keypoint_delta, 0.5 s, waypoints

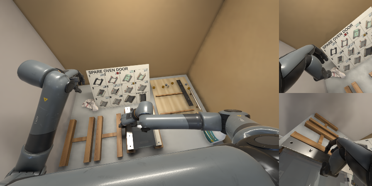R -68 672 213, 3 100 -3, -100 3 4, 16, tips 17 23 109, 26 66 109, 6 45 64, -14 42 57. L -303 426 338, 0 100 0, 14 0 -99, 35, tips 17 -21 123, 26 -72 125, 6 -73 125, -13 -40 66. Base. Camera 720, 0 82 57, 100 0 0

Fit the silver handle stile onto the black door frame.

R501508499483501503513499501t501507497i500493497m500500499r500499501 L500501501501500495500500504t500500500i500499499m500499500r500500500 B500500500
